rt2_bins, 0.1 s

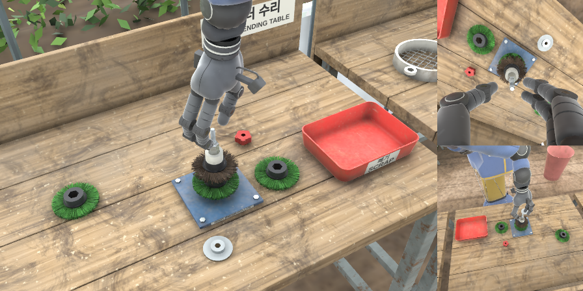R 768 -92 183, 15 3 -99, -21 98 0, 48, tips 0 -36 177, 15 35 178, -15 34 178. Base. Camera 245 348 746, 56 -49 -67, -68 -73 -4

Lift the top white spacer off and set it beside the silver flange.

0 128 128 119 127 136 128 174 128 128 128 128 128 128 128 128 128 128 128 128
